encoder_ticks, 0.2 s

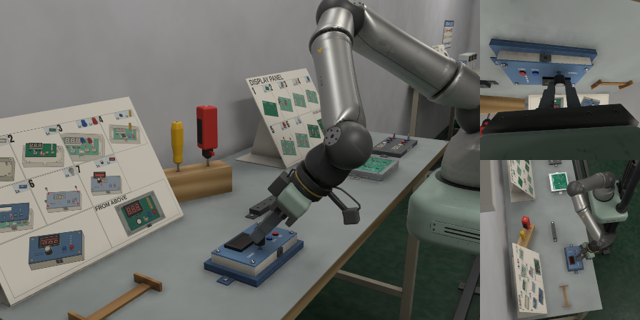R joints -28 56 61 114 -104 73 -53, 311 488 67, 62 18 -77, -27 96 1, 19. Torso joints 490. Base. Camera -90 1128 422, 55 -79 -28, -82 -57 0
1732,2683,2741,3343,864,2873,1448,19,490,0,0,2048

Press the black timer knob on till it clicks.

1727,2690,2733,3342,856,2871,1455,0,490,0,0,2048
